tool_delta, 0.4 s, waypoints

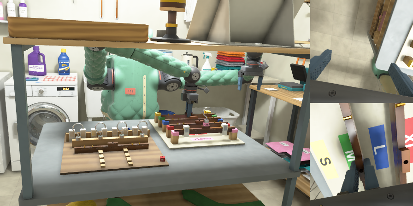R 198 425 1385, 0 100 0, 26 0 -97, 12. L 541 292 1504, 0 100 0, -97 0 -26, 110. Base. Camera 500, 1 26 97, 100 -5 0

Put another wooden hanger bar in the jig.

R500500500500500500520 L500500500 B500500500
